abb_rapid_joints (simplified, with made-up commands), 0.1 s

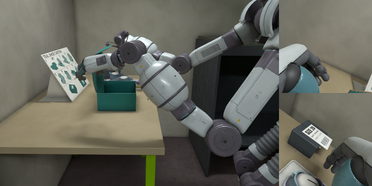R joints 80 12 6 59 -30 -92 54, 929 -521 893, 0 -1 -100, 27 -96 1, 78, tips 21 9 154, 30 107 155, 6 107 155. L joints 53 13 -2 111 19 -72 66, 845 191 1004, 49 -66 -57, -80 -60 0, 44, tips 22 -26 153, 30 -90 155, 5 -91 155. Torso joints 433. Base. Camera 441 1116 1217, 19 -94 -29, -98 -20 1
T_ROB_R: MoveAbsJ [80.2,12.4,6.4,58.8,-29.7,-91.8,54.2], v10, fine, tool0;
T_ROB_R: g_MoveTo 77.9;
T_ROB_R: Set_thumb [21.5,8.7,153.7];
T_ROB_R: Set_index [30.0,106.9,154.9];
T_ROB_R: Set_middle [5.8,107.1,154.6];
T_ROB_L: MoveAbsJ [52.5,12.8,-1.7,111.2,19.4,-72.4,65.7], v10, fine, tool0;
T_ROB_L: g_MoveTo 44.4;
T_ROB_L: Set_thumb [21.6,-25.6,153.3];
T_ROB_L: Set_index [30.1,-90.1,155.1];
T_ROB_L: Set_middle [5.4,-90.6,154.8];
Set_torso [433.3];
Set_base [0.0,0.0,0.0];

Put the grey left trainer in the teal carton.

T_ROB_R: MoveAbsJ [80.2,12.4,6.4,58.4,-29.7,-91.4,54.4], v20, fine, tool0;
T_ROB_R: g_MoveTo 77.2;
T_ROB_R: Set_thumb [21.5,9.6,153.7];
T_ROB_R: Set_index [30.0,106.0,154.9];
T_ROB_R: Set_middle [5.9,105.7,154.7];
T_ROB_L: g_MoveTo 44.5;
T_ROB_L: Set_thumb [21.7,-25.4,153.4];
T_ROB_L: Set_middle [6.1,-90.2,154.8];
Set_base [0.1,0.1,0.0];
